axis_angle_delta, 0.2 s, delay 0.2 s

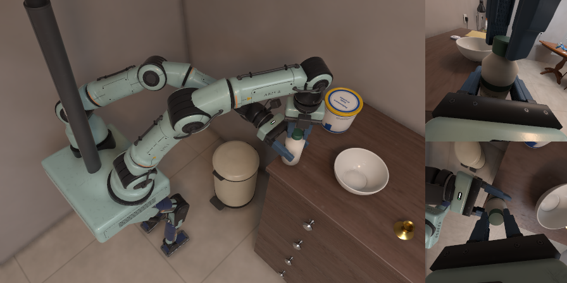R 326 -465 1089, 0 0 -100, 58 -81 0, 33. L 326 -479 1014, -2 -98 -18, -100 2 0, 59. Camera -216 -719 1855, 38 43 -82, 72 -69 -4

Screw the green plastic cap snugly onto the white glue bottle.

right position: 0.0 -0.1 -0.1; rotation: 0.00 0.00 -1.00 24.5; gripper: 2.3
left position: 0.0 0.0 0.0; rotation: -0.33 0.01 0.94 0.3; gripper: 4.9
